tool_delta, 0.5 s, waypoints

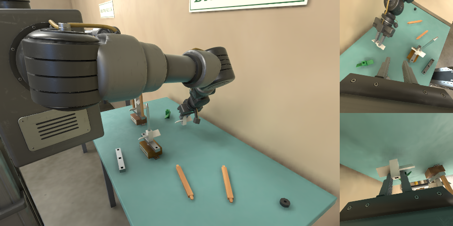R 62 464 929, -29 76 59, -89 1 -46, 22. L -129 276 925, 54 74 -39, -58 0 -81, 34. Base. Camera 531, -1 43 90, 100 2 0

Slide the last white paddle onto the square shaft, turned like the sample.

R466584401462520444496 L500500500500500500500
